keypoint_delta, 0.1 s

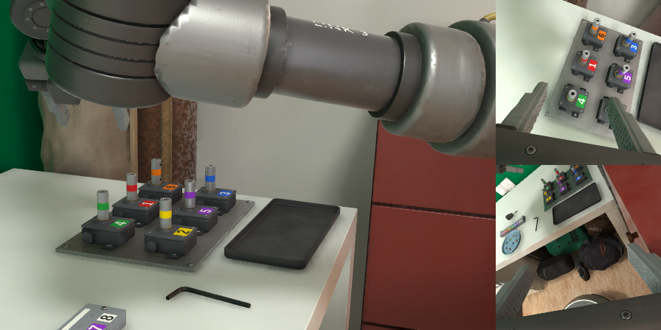R 514 77 963, -81 59 5, 31 34 89, 110. L -196 185 902, 9 77 64, 99 0 -15, 70. Camera 1098, 1 26 97, 100 -3 0

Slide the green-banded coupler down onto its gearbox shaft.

R500500500 L499497500500501500500501500
